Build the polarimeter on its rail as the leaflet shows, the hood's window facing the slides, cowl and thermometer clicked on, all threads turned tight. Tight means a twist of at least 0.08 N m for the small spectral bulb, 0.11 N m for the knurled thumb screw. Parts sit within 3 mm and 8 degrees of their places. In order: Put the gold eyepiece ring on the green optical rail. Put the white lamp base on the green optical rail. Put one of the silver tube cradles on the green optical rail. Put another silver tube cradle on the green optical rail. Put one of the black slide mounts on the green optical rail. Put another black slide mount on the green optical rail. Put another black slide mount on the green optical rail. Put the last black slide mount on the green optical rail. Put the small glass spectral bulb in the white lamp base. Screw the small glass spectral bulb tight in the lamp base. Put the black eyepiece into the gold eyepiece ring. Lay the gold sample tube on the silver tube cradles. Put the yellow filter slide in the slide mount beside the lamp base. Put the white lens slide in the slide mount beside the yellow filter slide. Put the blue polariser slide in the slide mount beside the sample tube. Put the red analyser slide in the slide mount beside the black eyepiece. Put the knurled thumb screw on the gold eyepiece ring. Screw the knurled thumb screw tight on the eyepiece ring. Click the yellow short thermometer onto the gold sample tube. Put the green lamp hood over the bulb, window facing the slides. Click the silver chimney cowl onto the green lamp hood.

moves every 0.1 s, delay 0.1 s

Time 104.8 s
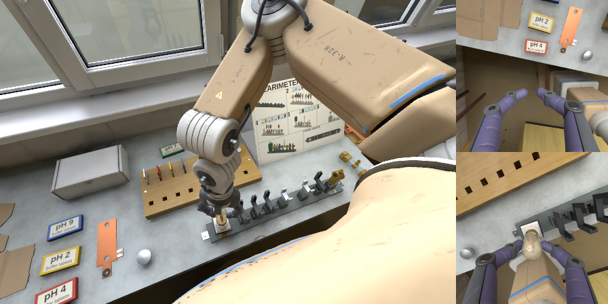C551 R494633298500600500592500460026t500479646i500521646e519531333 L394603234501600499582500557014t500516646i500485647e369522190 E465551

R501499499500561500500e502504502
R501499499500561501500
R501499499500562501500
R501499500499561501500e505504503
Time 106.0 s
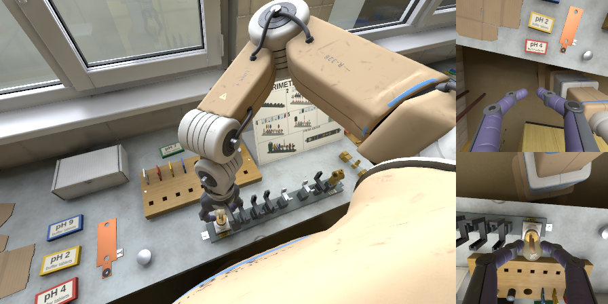C551 R494633298499600501402499482026t500479646i500521646e522538335 L394603234501600499582500557014t500516646i500485647e369522190 E465551

R501499500500537500500
R501499500500514500500
hold
hold
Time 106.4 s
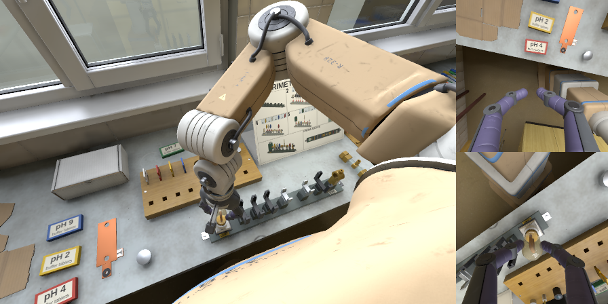C551 R494633298499600501404499527026t500479646i500521646e522538335 L394603234501600499582500557014t500516646i500485647e369522190 E465551

Rt500513496i500482494
Rt500504499i500494498
Rt500499500i500501500
Rt500497500i500503500
Rt500495500i500505500
Rt500495500i500505500
R502499499
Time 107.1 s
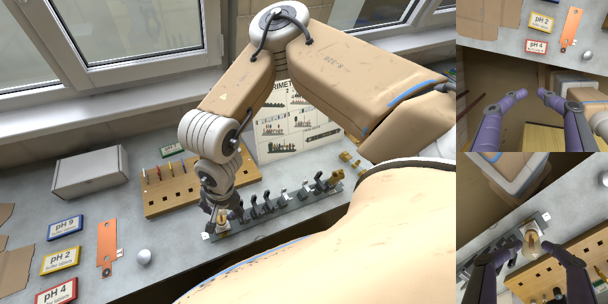C551 R494633298499600501403499526037t500473646i500526647e522538335 L394603234501600499582500557014t500516646i500485647e369522190 E465551

hold
hold
hold
R501499500500496500500
R501499500500476500500
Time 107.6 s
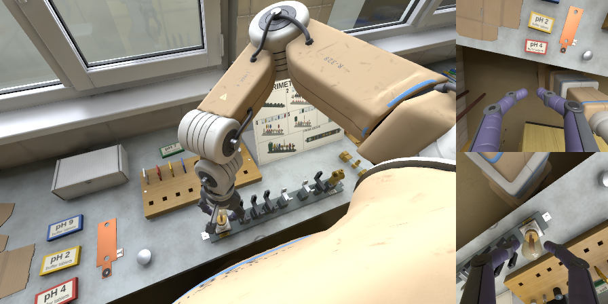C551 R494633298499600501403499524040t500471646i500528647e522538335 L394603234501600499582500557014t500516646i500485647e369522190 E465551

R502499500500453500500
R502499499500441500500
R501499499500439500500e498493499
R501499499501438500500
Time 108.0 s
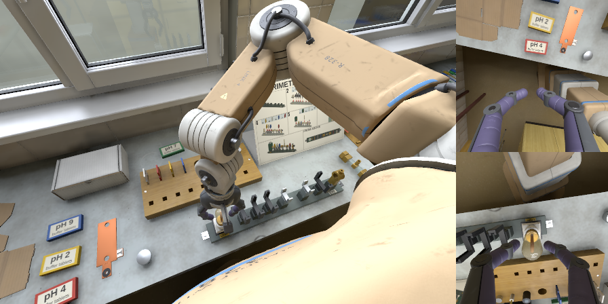C551 R494633298499600500408499460040t500471646i500528647e521537335 L394603234501600499582500557014t500516646i500485647e369522190 E465551

R501498500501440500500
R502499499500439500500
R502499500500439500500
R502499500500439500500e498493498
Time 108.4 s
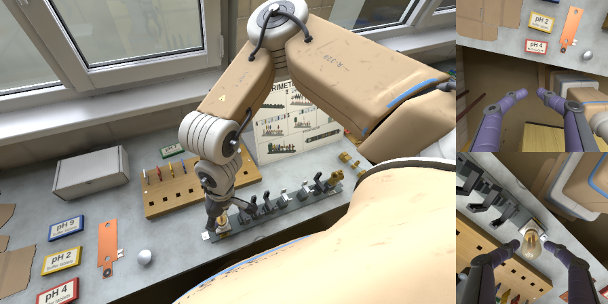C551 R494634298499600500483500401040t500471646i500528647e521536335 L394604234501600499582500557014t500516646i500485647e369523190 E465551

R501499500501439499500
R501498500501438500500
R501498499500440500500
R502499500500440500500e497494497
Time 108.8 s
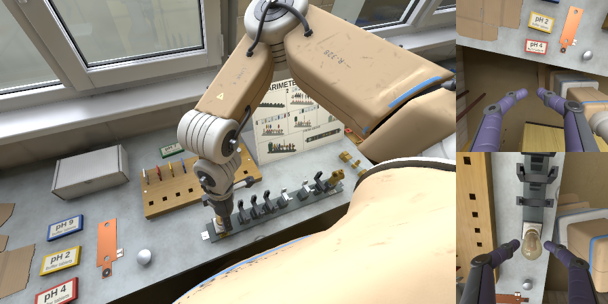C551 R494633298500600500557500418040t500471646i500528647e520532333 L394603234501600499582500557014t500516646i500485647e370522190 E465551

R502499500501439500500
R502499499500438500500
R501499499500439499500
R501499500501440500500e496493497
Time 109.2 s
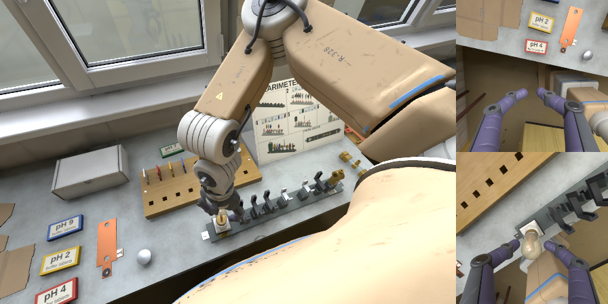C551 R494633298501600500600499503040t500471646i500528647e518530332 L394603234501600499582500557014t500516646i500485647e369522190 E465551

R501499500500439500500
R502499500500439500500
R502499500500439500500
R502499500501439500500e497494497
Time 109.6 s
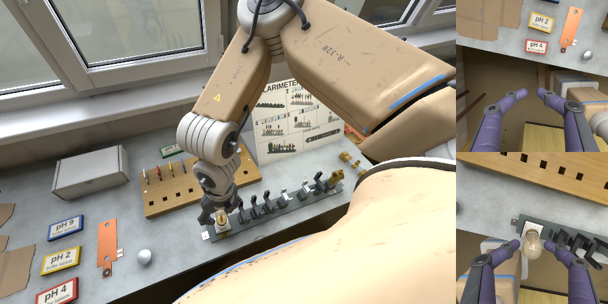C551 R494634298500600501561499580040t500471646i500528647e517528331 L394603234501600499582500557014t500516646i500485647e369523190 E465551

R501499500500439500500
R501499499500440500500
R501499500500443500500
R501499500500464500500e498495497
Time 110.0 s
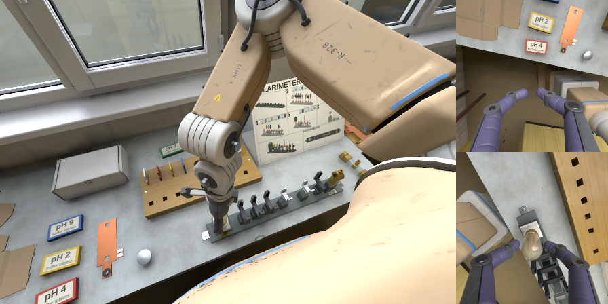C551 R494633298499600501480499598040t500471646i500528647e516526330 L394603234501600499582500557014t500516646i500485647e369523190 E465551

R501499500500485500500
hold
hold
Rt500505500i500495500
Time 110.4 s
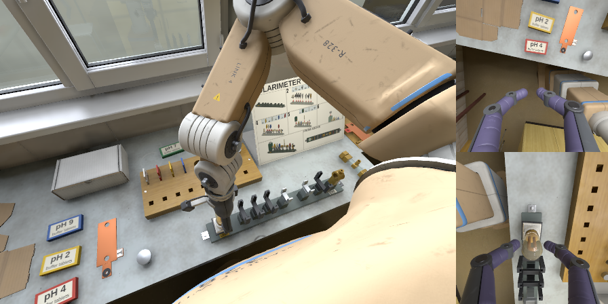C551 R494633298499600501467499594040t500471646i500528647e515525329 L394603234501600499582500557014t500516646i500485647e369522190 E465551

hold
Rt500505500i500495500
Rt500505500i500495500
Rt500505500i500495500
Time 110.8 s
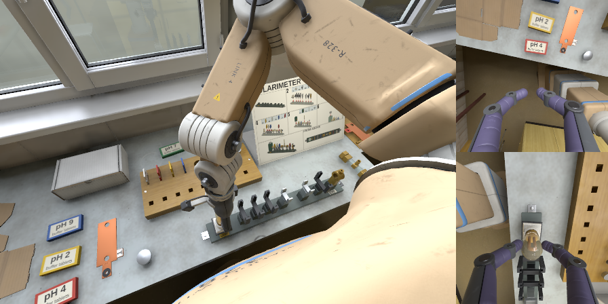C551 R494633298499600501467499594027t500478646i500522647e515525329 L394603234501600499582500557014t500516646i500485647e369522190 E465551

Rt500503499i500496499
Rt500508497i500487496
Rt500514494i500478491
Rt500517494i500476490
Rt500517494i500475490
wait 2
R501498500500504500500
R501498500500524500500
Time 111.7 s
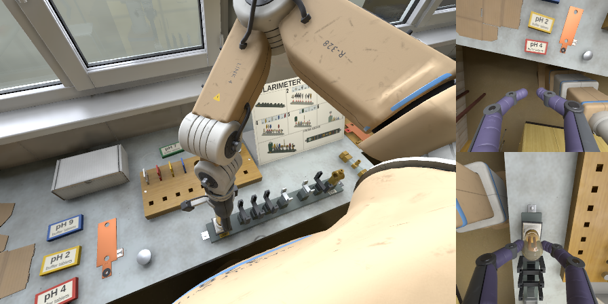C551 R494633298500600501472499596026t500479646i500521646e515525329 L394603234501600499582500557014t500516646i500485647e369522190 E465551

R502499500500547500500
R502499499500559501500
R502499499500561501500
R501499500500562500500e502505502
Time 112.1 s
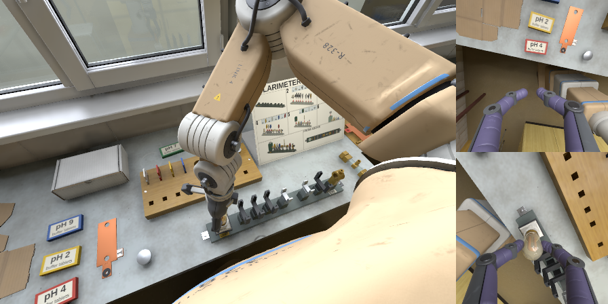C551 R494633298500600501553499585026t500479646i500521646e517528331 L394603234501600499582500557014t500516646i500485647e369522190 E465551

R501499500500561500500
R502499499500561500500
R502499499500561501500e503504503
R502499499500562501500
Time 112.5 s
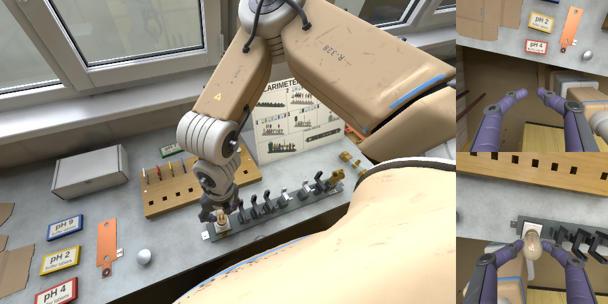C551 R494633298500600501597499524026t500479646i500521646e518530332 L394602234501600499582500557014t500516646i500485647e369522190 E465551

R502499499500562500500
R501499499500561500500
R501499499500560501500e503504502
R501499500500561501500
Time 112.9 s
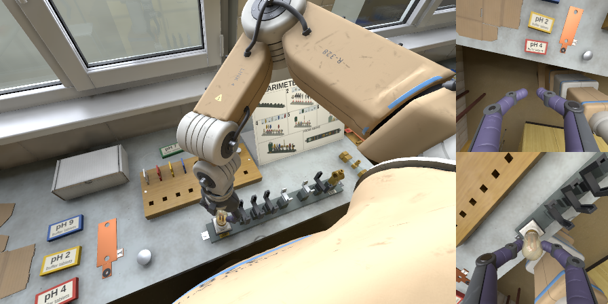C551 R494634298500600500580500440026t500479646i500521646e519532333 L394603234501600499582500557014t500516646i500485647e369522190 E465551

R501499500500561501500
R501499499499562500500
R501499499499562500500
R501499500500562501500e502504501
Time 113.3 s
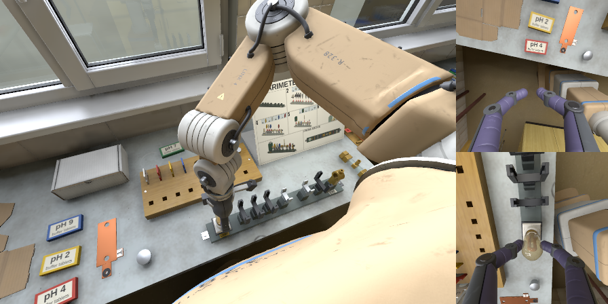C551 R494634298500600499493499400026t500479646i500521646e521535334 L394602234501600499582500557014t500516646i500485647e369522190 E465551

R501499500500560501500
R501499499500561500500
R502499499500561500500
R501499500500561501500e502504502
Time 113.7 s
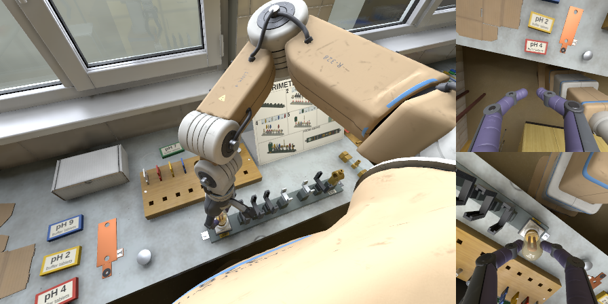C551 R494634298499600500419500442026t500479646i500521646e521537335 L394603234501600499582500557014t500516646i500485647e369523190 E465551

R501499500500561501500
R501499500500562501500
R501499499499558501500
R501498500499538501500e502500501
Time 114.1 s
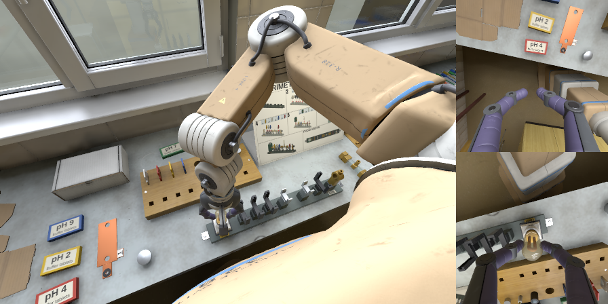C551 R494635298499600501401499514026t500479646i500521646e522540335 L394603234501600499582500557014t500516646i500485647e369523190 E465551

hold
R502498500500502500500
hold
R501499499
Rt500513495i500481493
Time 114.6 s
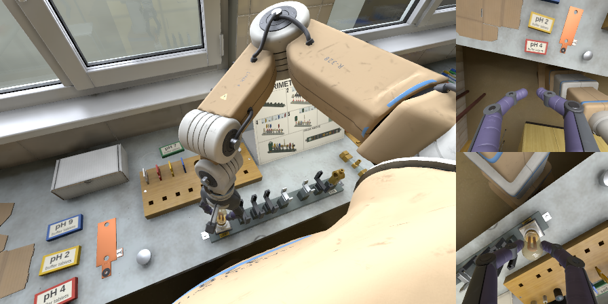C551 R494633298499600500404499526026t500479646i500521646e522538335 L394602234501600499582500557014t500516646i500485647e369522190 E465551

Rt500504499i500493498
Rt500499500i500501500
Rt500497500i500503500
Rt500496500i500505500
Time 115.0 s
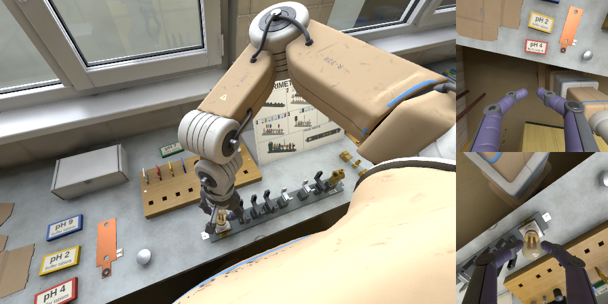C551 R494633298499600501404499526031t500476646i500524647e522538335 L394602234501600499582500557014t500516646i500485647e369522190 E465551

R502499500t500495500i500505500
hold
hold
hold
